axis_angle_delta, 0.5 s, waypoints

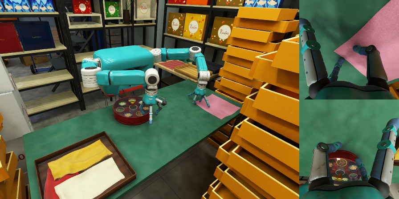R 541 -130 131, 0 0 -100, -57 -82 0, 50, tips 0 -32 123, 94 0 110, 0 32 123, -92 0 112. L 494 362 13, 0 2 -100, 1 100 2, 34, tips 0 21 123, 95 0 110, 0 -26 123, -96 0 109. Base. Camera 1097 -560 648, -68 52 -52, 59 81 4

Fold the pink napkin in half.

right position: 0.0 0.1 0.0; gripper: 5.0; thumb: 0.0 0.0 0.0; index: 0.2 0.0 -0.2; middle: 0.0 0.0 0.0; ring: -0.4 0.0 -0.3
left position: -0.1 1.1 -0.3; rotation: 0.75 0.48 0.46 0.4; gripper: 0.0; thumb: 0.0 -0.6 -0.2; index: 0.1 0.0 -0.1; middle: 0.0 1.5 -0.3; ring: 0.1 0.0 0.1
base: 0.0 0.0 0.0
